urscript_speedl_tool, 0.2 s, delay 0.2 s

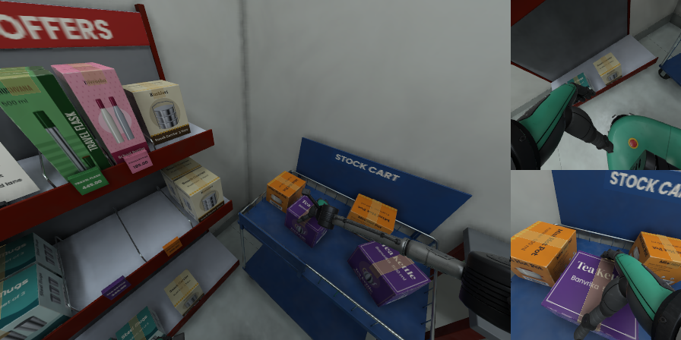R 239 616 491, -32 88 35, 73 -1 68, 96, tips 18 -34 109, 21 124 112, 4 124 114, -12 126 108, -31 127 81. L -256 802 64, 31 95 -4, 71 -26 -66, 96, tips 15 12 123, 21 -106 124, 4 -106 125, -12 -107 122, -28 -104 102. Base. Head 0 36. Camera 1428, 0 61 79, 100 0 0

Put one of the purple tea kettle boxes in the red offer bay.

speedl(in_tool([-0.018, -0.104, -0.014, 0.00, 0.00, 0.00]), a=5) # right
rq_move(0) # right
set_thumb([0.000, 0.000, 0.000]) # right
set_index([0.000, 0.000, 0.000]) # right
set_middle([0.000, 0.000, 0.000]) # right
set_ring([0.000, 0.000, 0.000]) # right
set_little([0.000, 0.000, 0.000]) # right
speedl(in_tool([0.000, 0.000, 0.000, 0.00, 0.00, 0.00]), a=5) # left
rq_move(0) # left
set_thumb([0.000, 0.000, 0.000]) # left
set_index([0.000, 0.000, 0.000]) # left
set_middle([0.000, 0.000, 0.000]) # left
set_ring([0.000, 0.000, 0.000]) # left
set_little([0.000, 0.000, 0.000]) # left
set_base([0.000, 0.000, 0.00])
set_head([0.00, 0.00])
